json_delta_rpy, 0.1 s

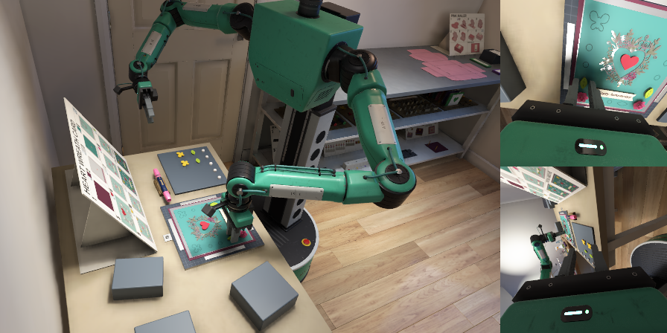R 487 -281 944, 29 85 -44, -15 -41 -90, 31. L 580 283 882, 0 0 -100, -31 -95 0, 20. Base. Camera 1092 727 1666, -61 -50 -62, -71 69 14

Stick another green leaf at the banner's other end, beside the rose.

{"left": {"position": {"x": 1.1, "y": 1.9, "z": 0.8}}}
